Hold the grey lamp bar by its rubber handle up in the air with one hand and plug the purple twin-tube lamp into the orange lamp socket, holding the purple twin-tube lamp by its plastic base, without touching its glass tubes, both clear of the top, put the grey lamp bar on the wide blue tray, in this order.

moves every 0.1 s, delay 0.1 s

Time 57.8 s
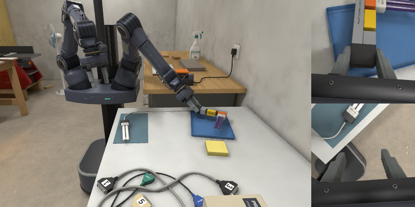C524 R442566455517598492443503418060e395489527 L559605476566567466455500411039e470505494

L500512502500499499500e493521483
L500514501e494523482
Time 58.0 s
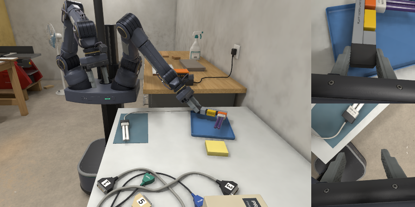C524 R442566456517598492443503418060e395490527 L559606476566567466455500411039e470507492

L500511501e496519486
L499508501e496516489
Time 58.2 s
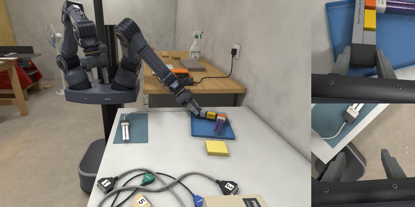C524 R442566455517598492443503418060e395490527 L559610476567566467456500410039e469512488

L499505501e496513492
L499503501e497509494
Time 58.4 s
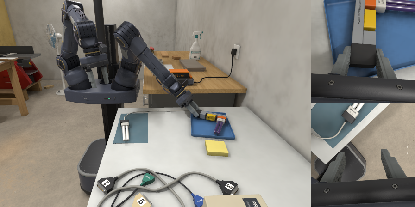C524 R442566455517598492443503418060e395489527 L559612476567566467456500410039e468515486

Le498505497
hold
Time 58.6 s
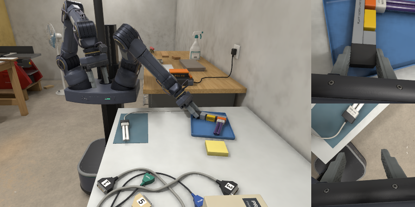C524 R442566455517598492443503418060e395489527 L559613476567566467455500410039e467517485

hold
L499498501500500500513
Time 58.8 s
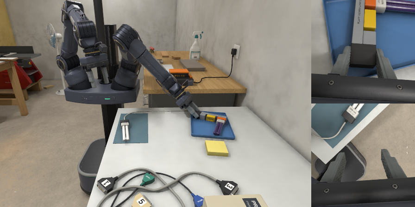C524 R442566456517598492443503418060e395490527 L559613476567566467455500410039e467517485

hold
hold
